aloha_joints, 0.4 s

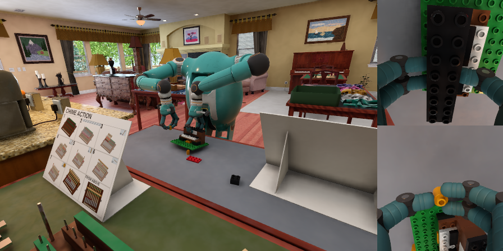R joints 79 35 -69 95 82 -90 -98, 420 -38 73, -9 2 -100, -99 13 9, 6, tips 0 -14 129, 12 9 131, -12 9 130. L joints 92 52 -93 120 -106 68 82, 391 102 64, 14 -3 -99, 98 -15 14, 26, tips 0 25 130, 12 -18 131, -12 -19 131. Torso joints 480. Base. Camera 1183 609 436, -78 -53 -33, -55 83 -4
[1.607, 0.901, -1.628, 2.088, -1.855, 1.187, 1.436, 0.21, 0.000, 0.025, 0.130, 0.012, -0.018, 0.131, -0.012, -0.019, 0.131, 1.382, 0.610, -1.198, 1.661, 1.434, -1.572, -1.708, 0.05, 0.000, -0.014, 0.129, 0.012, 0.009, 0.131, -0.012, 0.009, 0.130, 0.480, 0.000, 0.000, 0.000]

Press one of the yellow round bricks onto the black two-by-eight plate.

[1.607, 0.918, -1.623, 2.133, -1.838, 1.202, 1.455, 0.09, 0.000, 0.014, 0.124, 0.012, -0.009, 0.126, -0.012, -0.011, 0.127, 1.381, 0.610, -1.199, 1.661, 1.434, -1.572, -1.709, 0.00, 0.000, -0.008, 0.126, 0.012, 0.005, 0.129, -0.012, 0.002, 0.126, 0.480, 0.000, 0.000, 0.000]
